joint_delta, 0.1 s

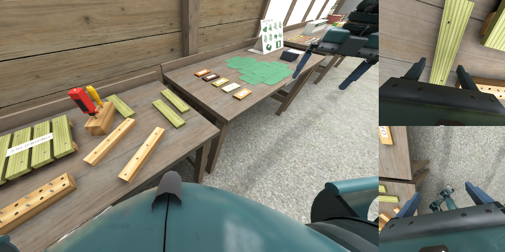R joints 122 71 -99 89 -79 111 -121, 421 -444 316, 1 1 -100, -64 -77 -1, 110. L joints 110 107 -114 73 85 -84 -1, 220 710 73, -1 0 -100, 52 -85 -1, 76. Torso joints 333. Base. Camera 108 -10 501, 67 -8 -73, -12 -99 0

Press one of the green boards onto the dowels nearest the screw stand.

L496492467496514533505500 B500500500
